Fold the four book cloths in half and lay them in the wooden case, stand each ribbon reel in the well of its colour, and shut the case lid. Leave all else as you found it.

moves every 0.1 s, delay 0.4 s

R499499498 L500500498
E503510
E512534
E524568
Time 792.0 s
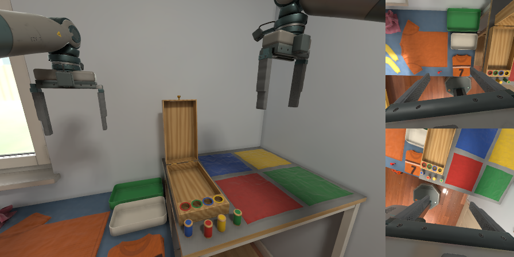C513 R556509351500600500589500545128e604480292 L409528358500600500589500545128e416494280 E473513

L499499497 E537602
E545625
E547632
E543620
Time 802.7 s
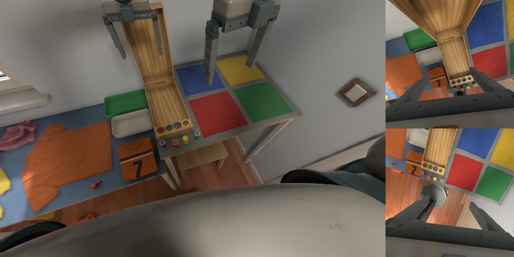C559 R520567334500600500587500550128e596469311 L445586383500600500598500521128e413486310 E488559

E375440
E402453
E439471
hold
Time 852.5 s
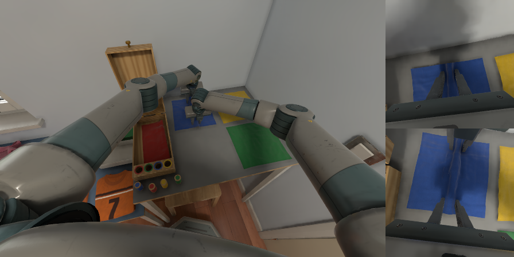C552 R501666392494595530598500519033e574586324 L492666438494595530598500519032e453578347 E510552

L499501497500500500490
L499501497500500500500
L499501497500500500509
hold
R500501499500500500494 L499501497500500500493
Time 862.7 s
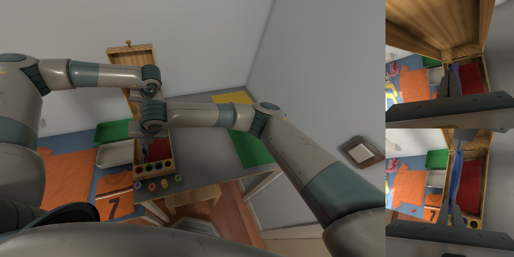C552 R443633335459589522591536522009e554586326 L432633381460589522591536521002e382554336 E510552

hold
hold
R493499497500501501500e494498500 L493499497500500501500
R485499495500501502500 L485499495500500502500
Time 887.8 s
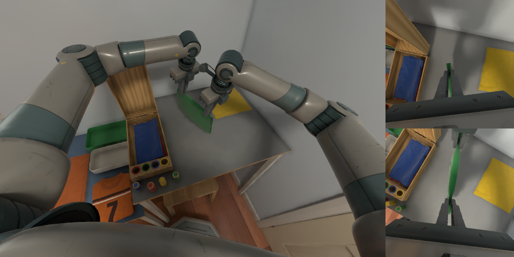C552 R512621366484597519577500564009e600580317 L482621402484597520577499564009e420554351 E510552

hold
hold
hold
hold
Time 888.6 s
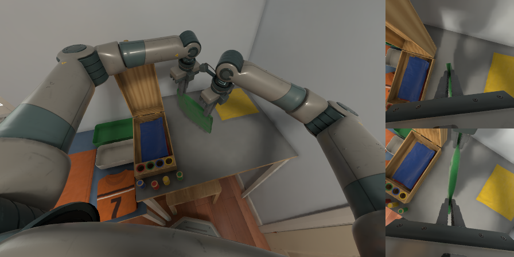C552 R512621366483597519577500564009e598580319 L482621402484597520577500564009e417554350 E510552

hold
hold
hold
R496499496500502500500 L498498497500502501500
R491498492499504501500 L495498496499504501500
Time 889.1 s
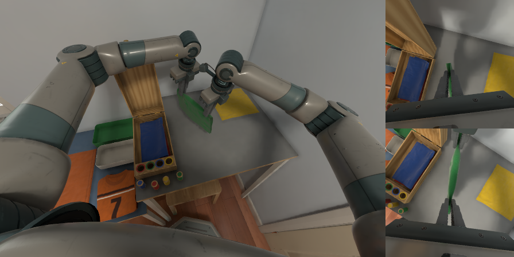C552 R512621366483597519577500564009e597580319 L482621402484597520577500564009e417554350 E510552

R485497489499505501500 L492497494499505501500
R482497487499506502500 L490497494499506502500
R479497486499507502500 L489497493499507502500
R478497485498507502500 L488497492498507503500
R476497484498508503500 L487497491498508503500
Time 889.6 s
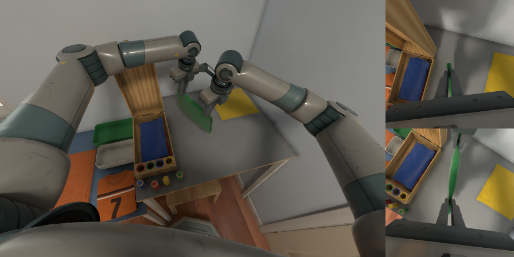C552 R511621366483597519578501563009e597580319 L482621402483597520578500562009e417554350 E510552

R474497483498508503500 L485497491498508503500
R472498482498508504500 L483497490498508503500
R470498482498508504500 L482497490498508504500
R468498482498508504500 L481497489498508504500
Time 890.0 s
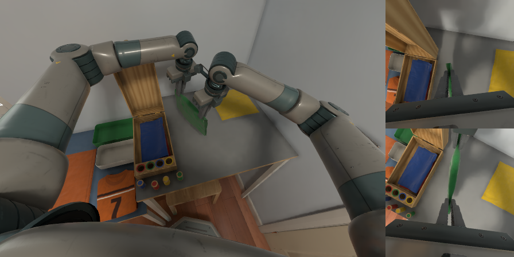C552 R506620362483597519582503557009e593581320 L479620400483597520582503557009e414554349 E510552

R467498483498509504500 L479498489498508504500
R465498483498508504500 L477498489497508505500
R464498483498508505500 L475499488497508505500
R462499482498508505500 L474499488497508506500
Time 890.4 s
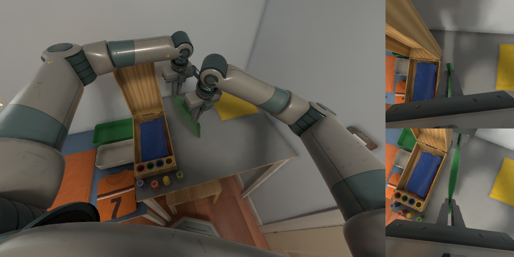C552 R497620357481596519586507550009e587583322 L474620398482596519587506549009e409553348 E510552

R461499482497508506500 L473500487498507506500
R459500482497507506500 L471500487498507506500
R459500482498507507500 L470500486498507506500
R459501483498507507500 L469500486497507507500
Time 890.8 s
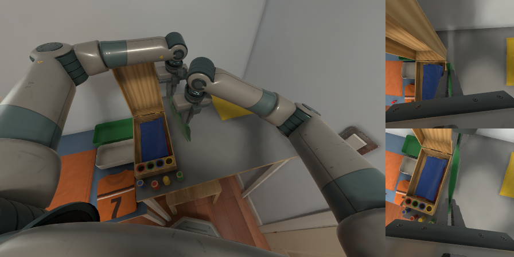C552 R486619352479596518590512542009e578585323 L467619395479596519590512541009e404552346 E510552

R459501483498506507500 L469501486497506507500
R460501484498505507500 L468501487498505507500
R462501486498504506500 L468501488498504506500
R464502487499503506500 L468502489499503506500
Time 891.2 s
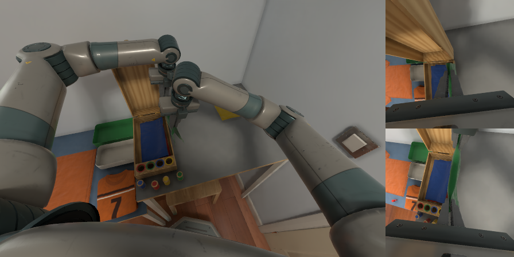C552 R472620346473595517592520533006e566590324 L457620391474595518593519533009e396551343 E510552

R465503488499502505500 L468502489498501506500
R467504489499501505500 L468504489499500505500
R468505489499500505500 L469505489499500505500
R471508490499500505500 L471508490499500504500
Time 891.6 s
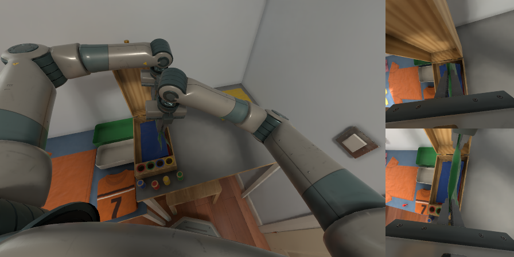C552 R461620342469593517593526527006e559592323 L448621388469593518593525527009e391550341 E510552

R473509490499500505500 L473509491499500504500
R478510492499500504500 L478510492499500504500
R482511493499500504500e491508495 L482511493499500504500
R486512494 L486512495499500504500
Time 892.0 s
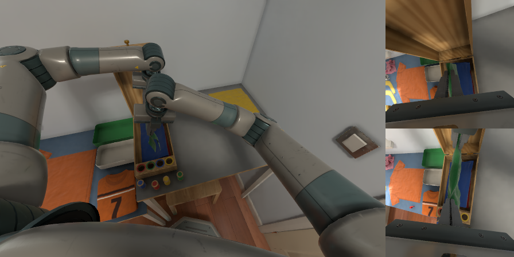C552 R449622339464592516591532525003e550596321 L437622384464592517591531526009e384551337 E510552

R490513495500500503500 L489514496
R492514496500500503500 L492514496500500503500
R494514496499500503500 L494514497500500502500
R496510497 L496509497500500502500
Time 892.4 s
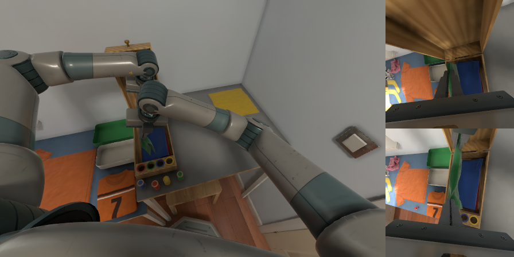C552 R443625337460590515590536525003e547598320 L430625382461591516590535525009e381552335 E510552

L498505498
hold
hold
hold
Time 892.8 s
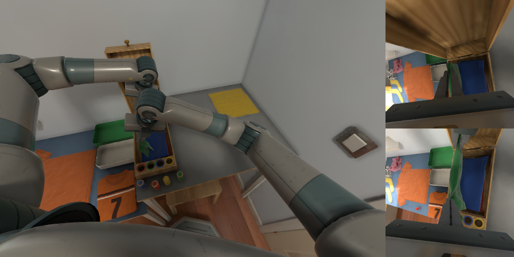C552 R439630336457589515589538525003e546601318 L427630381458589515589538525009e380554335 E510552

hold
hold
R502499498 L502499499
hold
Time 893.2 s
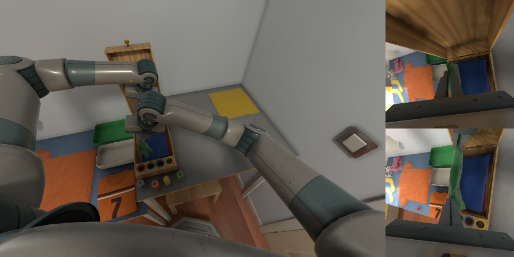C552 R439631336457589514589539524003e546602317 L426632381457589515589539525009e380555335 E510552

hold
hold
hold
L501498498
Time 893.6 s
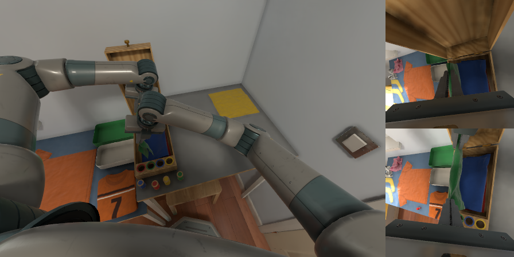C552 R439631336457589514589539524003e546602317 L426632381457589515589539525009e380555335 E510552

R500499498 L500498498
R495499497500500501500 L495498497500500501500
R490499496500500502500 L490498496500500502500
R485499494 L485499495
R482499494500500503500 L482499494499500503500
R481499493499500503500 L480499494499500503500
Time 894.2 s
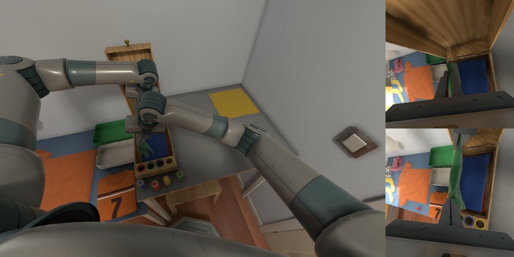C552 R439631336457589514589539524003e547602317 L426632381457589515589539525009e380555335 E510552

R480499493499500503500 L480499493499500503500
R481500493499500503500 L480500493499500503500
R481500493499500503500 L481501493500500503500
R484502494 L485502494500500503500
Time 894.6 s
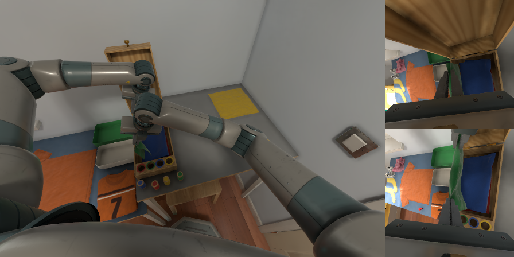C552 R434631335455588514588541524003e544603317 L421632380455588514588541525009e378555333 E510552

R489503495500500502500 L489503496
R495505497 L495505497
R500507498 L499507498
R503509499 L503509499
